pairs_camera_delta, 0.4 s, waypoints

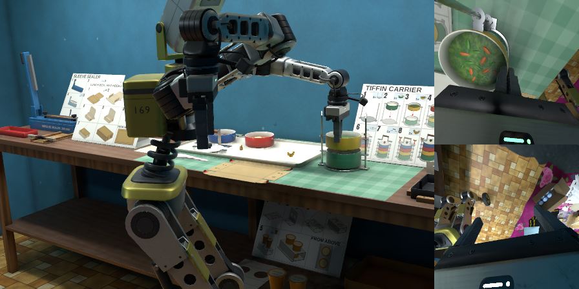R -22 -18 1068, 5 97 23, -8 24 -97, 110. L 417 -20 1911, 5 97 24, -51 23 -83, 4. Base. Camera 1349, -5 -97 -23

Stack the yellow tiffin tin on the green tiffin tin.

R: position x=+0 y=+0 z=+0 | L: position x=+1 y=+15 z=+4 rotation rx=+0.3 ry=+0.0 rz=-0.3 grip=-4
